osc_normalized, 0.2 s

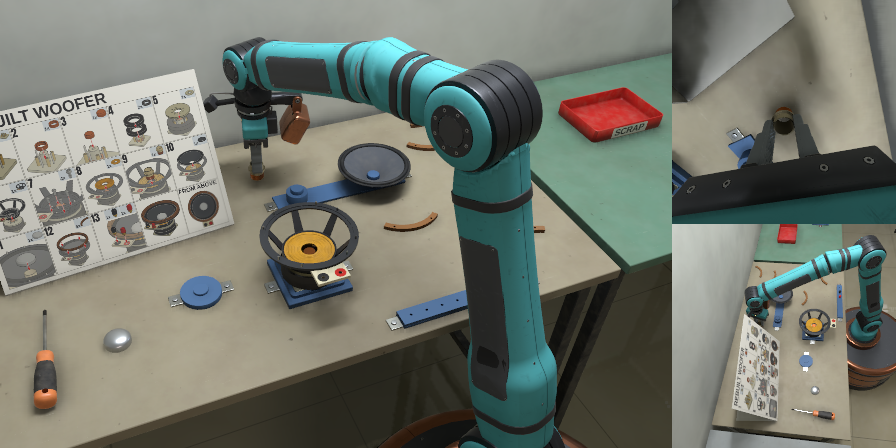R 706 308 46, 0 0 -100, 99 -12 0, 26. Camera -450 467 901, 72 -21 -66, -25 -97 3

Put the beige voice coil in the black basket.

[0.011, -0.142, 0.032, 0.000, 0.000, 0.000, 1.00]
